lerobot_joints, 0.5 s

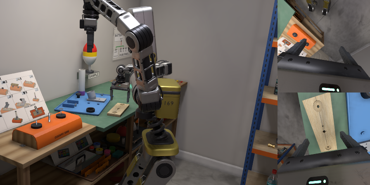R joints 87 134 -94 127 -92 84 -78, 138 -503 81, 0 0 -100, 95 -33 0, 104. L joints 167 23 -123 74 155 -115 45, 308 147 514, 0 0 -100, 0 100 0, 110. Torso joints 409. Base. Camera 241 1430 696, -11 -95 -28, -99 10 7
{"right_j1.pos": 86.6, "right_j2.pos": 134.3, "right_j3.pos": -93.9, "right_j4.pos": 127.2, "right_j5.pos": -91.8, "right_j6.pos": 83.8, "right_j7.pos": -78.0, "right_grip.pos": 95, "left_j1.pos": 167.2, "left_j2.pos": 22.6, "left_j3.pos": -123.3, "left_j4.pos": 74.5, "left_j5.pos": 154.5, "left_j6.pos": -115.1, "left_j7.pos": 45.1, "left_grip.pos": 100, "t1.pos": 408.7, "forward.pos": 0.0, "left.pos": 0.0, "turn_left.pos": 0.0}

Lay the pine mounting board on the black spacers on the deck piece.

{"right_j1.pos": 86.2, "right_j2.pos": 132.0, "right_j3.pos": -103.0, "right_j4.pos": 125.5, "right_j5.pos": -97.0, "right_j6.pos": 75.9, "right_j7.pos": -77.4, "right_grip.pos": 95, "left_j1.pos": 167.1, "left_j2.pos": 22.4, "left_j3.pos": -123.2, "left_j4.pos": 74.0, "left_j5.pos": 154.6, "left_j6.pos": -115.4, "left_j7.pos": 45.0, "left_grip.pos": 100, "t1.pos": 407.0, "forward.pos": -0.2, "left.pos": 0.0, "turn_left.pos": 0.0}
